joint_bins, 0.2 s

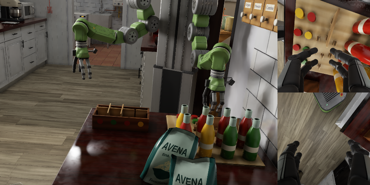R joints 24 -33 88 52 129 136 44, 418 -350 165, 0 0 -100, 49 87 0, 126, tips 18 -74 147, 18 74 147, -18 74 147, -18 -74 147. L joints 31 -21 52 82 119 150 -53, 385 378 127, 1 -1 -100, 76 65 0, 32, tips 19 24 147, 18 -24 146, -18 -24 147, -18 24 146. Torso joints 835. Base. Camera 1609 632 604, -84 -43 -33, -48 88 6

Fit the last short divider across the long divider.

128 128 128 128 128 128 128 255 128 128 128 128 128 128 128 128 128 128 128 128 148 134 128 116 137 116 93 65 128 128 128 128 128 128 128 128 128 128 128 128 128 128 128 128
